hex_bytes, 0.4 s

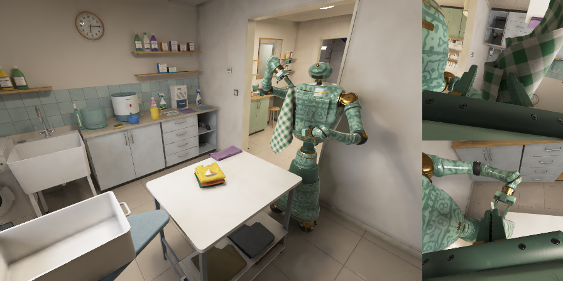R 545 187 1362, 58 71 -40, -57 0 -82, 2. L 622 506 1317, -32 30 90, -94 0 -33, 55. Base. Camera 1637, -1 40 92, 100 2 0

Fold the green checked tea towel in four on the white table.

800800800800800800FFF7B97FA8D08008008007ED800800800
